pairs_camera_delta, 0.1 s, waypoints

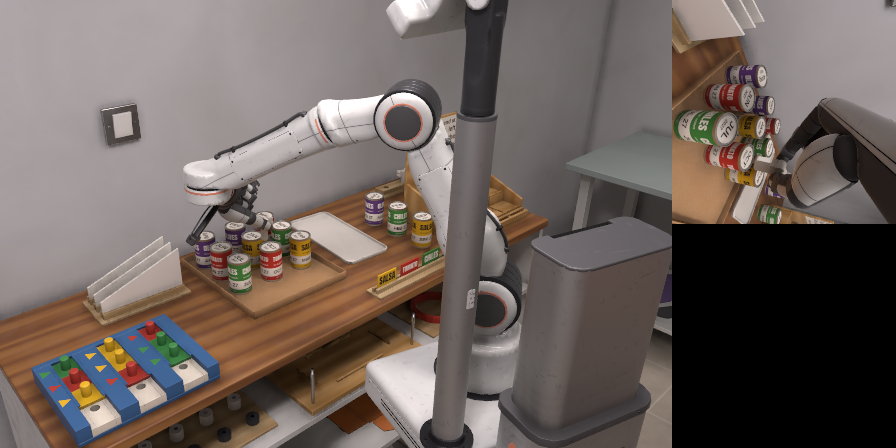R -176 -6 1488, 61 41 68, -57 -37 73, 3, tips 21 47 176, 23 78 178, 9 64 89, -14 61 79, -31 60 72. Base. Camera 820, 0 -90 -44

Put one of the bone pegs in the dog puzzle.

position x=-27 y=+25 z=-50 rotation rx=-1.8 ry=-2.2 rz=+0.0 grip=-3 thumb thumb_x=+1 thumb_y=+10 thumb_z=-2 index index_x=+2 index_y=-9 index_z=-3 middle middle_x=+0 middle_y=-1 middle_z=+0 ring ring_x=+0 ring_y=+0 ring_z=+0 little little_x=+1 little_y=-1 little_z=+1 | base forward=-1 left=+0 turn_left=+0.0
